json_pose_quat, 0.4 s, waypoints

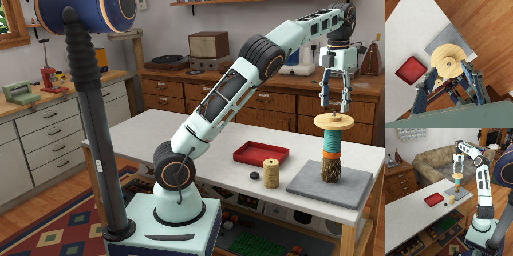R 428 -436 316, 0 0 -100, -74 -67 0, 70. Base. Camera -746 -307 726, 88 28 -38, 26 -96 -9
{"arm": {"position": [0.428, -0.436, 0.316], "rotation": [0.000, 0.914, -0.406, -0.002], "gripper": 0.070}, "base": [0.000, 0.000, 0.000]}

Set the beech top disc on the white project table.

{"arm": {"position": [0.428, -0.436, 0.295], "rotation": [0.000, 0.914, -0.406, -0.001]}}
